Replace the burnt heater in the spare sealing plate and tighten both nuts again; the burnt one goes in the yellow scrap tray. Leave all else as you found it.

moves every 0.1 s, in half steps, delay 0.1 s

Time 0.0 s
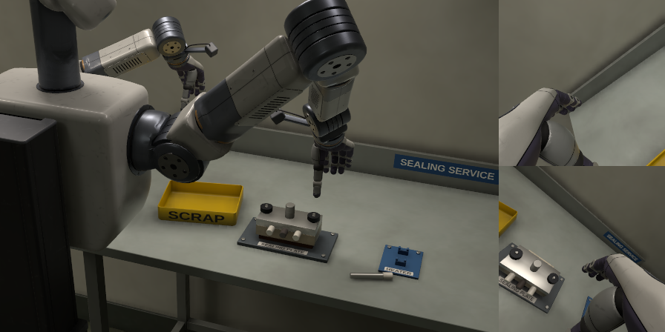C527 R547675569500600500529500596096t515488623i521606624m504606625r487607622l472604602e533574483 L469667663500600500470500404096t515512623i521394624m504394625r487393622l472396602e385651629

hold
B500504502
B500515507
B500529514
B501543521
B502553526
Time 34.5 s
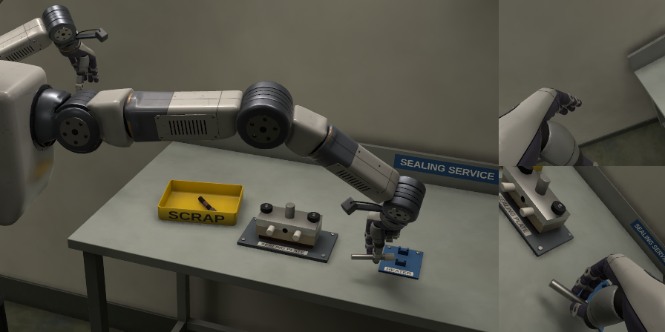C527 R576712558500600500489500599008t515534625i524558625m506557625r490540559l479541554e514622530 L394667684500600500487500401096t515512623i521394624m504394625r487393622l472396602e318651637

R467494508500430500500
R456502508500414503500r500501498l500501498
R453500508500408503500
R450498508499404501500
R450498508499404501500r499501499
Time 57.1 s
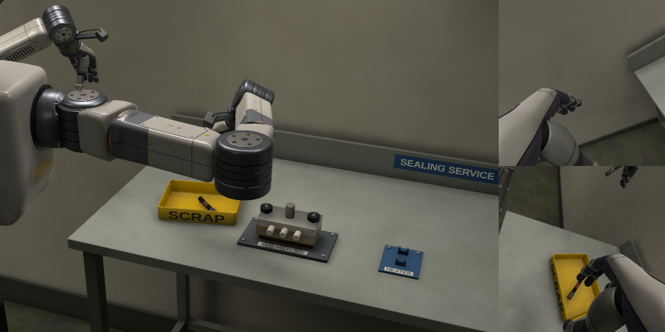C527 R488683596500600500433500574060t515509625i524584626m506584625r490540566l479539560e505633499 L394667684500600500487500401096t515512623i521394624m504394625r487393622l472396602e318651637

hold
hold
hold
hold
hold
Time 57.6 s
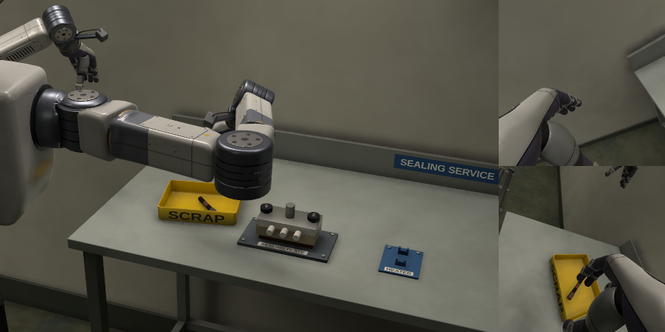C527 R488683596500600500433500574060t515509625i524584626m506584625r490540566l479539560e505633499 L394667684500600500487500401096t515512623i521394624m504394625r487393622l472396602e318651637

hold
hold
hold
hold
hold
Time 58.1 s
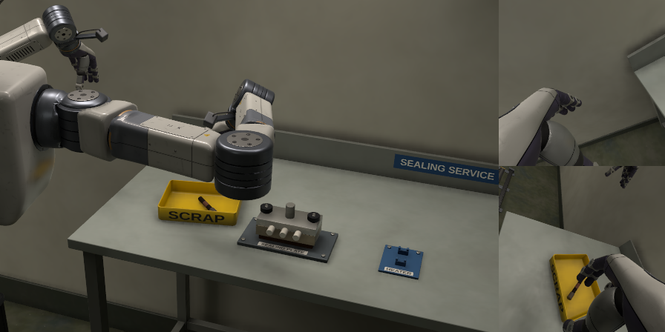C527 R488683596500600500433500574060t515509625i524584626m506584625r490540566l479539560e505633499 L394667684500600500487500401096t515512623i521394624m504394625r487393622l472396602e318651637

done
